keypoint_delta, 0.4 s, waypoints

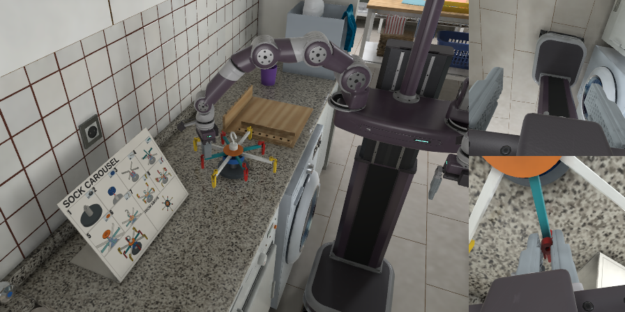R -103 860 1181, 1 100 1, 35 0 -94, 14. L 587 691 746, 0 100 0, -92 0 39, 94. Base. Camera 971, 0 59 80, 100 0 0

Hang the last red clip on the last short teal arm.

R500500501496501513507501485 L500500500
